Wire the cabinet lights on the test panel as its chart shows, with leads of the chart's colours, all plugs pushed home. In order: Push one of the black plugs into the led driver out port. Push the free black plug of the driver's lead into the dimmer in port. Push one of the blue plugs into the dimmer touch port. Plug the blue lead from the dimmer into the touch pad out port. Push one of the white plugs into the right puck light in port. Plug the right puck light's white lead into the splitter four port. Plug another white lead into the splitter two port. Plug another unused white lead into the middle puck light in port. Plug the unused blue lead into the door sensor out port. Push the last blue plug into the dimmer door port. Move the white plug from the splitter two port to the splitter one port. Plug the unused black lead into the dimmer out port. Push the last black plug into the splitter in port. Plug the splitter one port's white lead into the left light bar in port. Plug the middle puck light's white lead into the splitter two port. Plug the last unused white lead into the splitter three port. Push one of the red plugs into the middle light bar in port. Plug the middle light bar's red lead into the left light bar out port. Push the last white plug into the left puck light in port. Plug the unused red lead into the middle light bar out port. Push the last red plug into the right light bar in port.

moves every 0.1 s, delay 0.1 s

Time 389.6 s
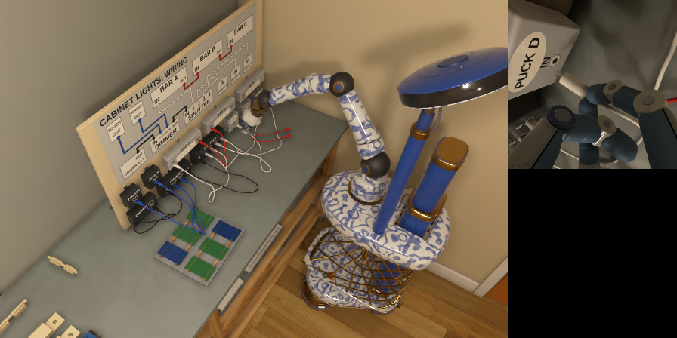C549 R488824601461588526574547451012t500528601i507499642m493499642e583733564

R496505504497501496500
R495505504497501495500
R496503504498501497500
R496502503
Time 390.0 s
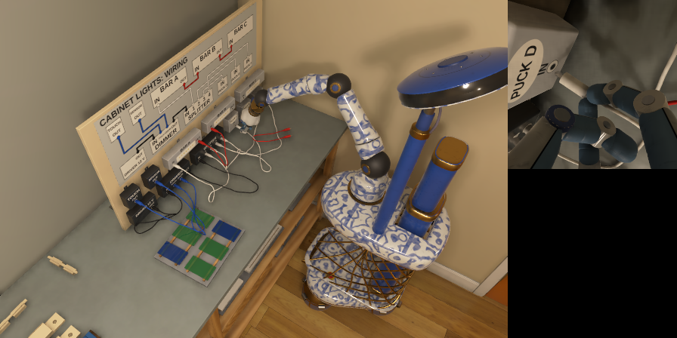C549 R487826603466591523575541449012t500528601i507499642m493499642e580738566

R496501503
R495500503
R494499504500500500500
hold
